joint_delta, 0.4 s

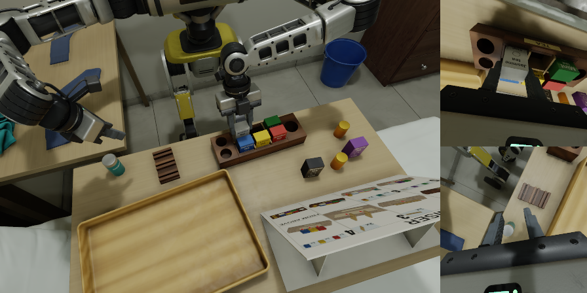R joints 101 62 -94 91 -59 101 -98, 405 -284 978, -28 32 -91, 75 67 0, 37. L joints 98 22 -104 114 -103 79 101, 400 40 874, 26 3 -97, -11 99 0, 42. Torso joints 351. Base. Camera 805 -78 1471, -51 7 -86, 21 98 -5

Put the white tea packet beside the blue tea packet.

L476496482496467485510490 B500500500
